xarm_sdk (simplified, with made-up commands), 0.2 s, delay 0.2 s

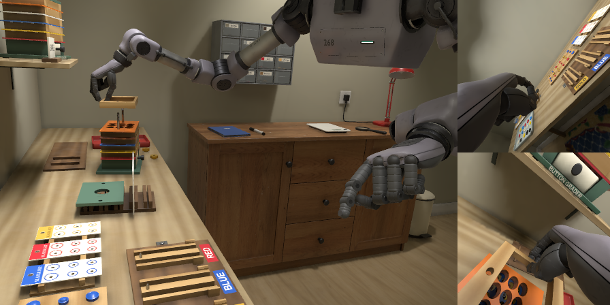R 550 -597 235, 0 0 -100, 91 -41 0, 1, tips 14 39 124, 21 55 126, 5 55 125, -12 42 56, -28 40 51. L 472 387 185, 43 30 -85, -90 25 -36, 0, tips 32 -78 94, 26 -110 121, 5 -40 64, -11 -38 59, -27 -36 54. Base. Camera 926 629 396, -58 -78 -26, -81 58 5
right.set_servo_cartesian([549.6, -597.3, 234.6, 179.8, 0.2, 65.7])
right.set_gripper_position(11)
right.move_thumb(13.9, 38.9, 123.9)
right.move_index(21.1, 55.1, 125.5)
right.move_middle(5.0, 54.9, 125.0)
right.move_ring(-11.7, 42.3, 56.1)
right.move_little(-27.7, 40.1, 51.1)
left.set_servo_cartesian([471.5, 387.3, 185.0, -157.2, 22.1, -96.9])
left.set_gripper_position(0)
left.move_thumb(32.4, -78.2, 94.0)
left.move_index(26.5, -110.1, 121.2)
left.move_middle(5.0, -40.1, 64.2)
left.move_ring(-11.2, -37.7, 58.9)
left.move_little(-26.8, -36.0, 54.4)
base.move(0.0, 0.0, 0.0)

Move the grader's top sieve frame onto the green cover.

right.set_servo_cartesian([583.8, -533.2, 245.6, 180.2, 0.1, 67.0])
right.set_gripper_position(0)
right.move_thumb(21.9, 83.0, 95.5)
right.move_index(19.1, 30.2, 112.5)
right.move_middle(5.0, 33.8, 111.6)
right.move_ring(-11.6, 42.3, 56.1)
right.move_little(-27.5, 40.1, 51.1)
left.set_servo_cartesian([471.7, 387.5, 185.1, -157.2, 22.1, -96.9])
left.move_thumb(32.3, -78.2, 94.0)
left.move_index(26.7, -109.6, 121.0)
left.move_middle(5.0, -39.9, 65.0)
left.move_ring(-10.8, -37.7, 58.9)
left.move_little(-26.9, -36.0, 54.3)
base.move(-0.1, -0.1, 0.0)
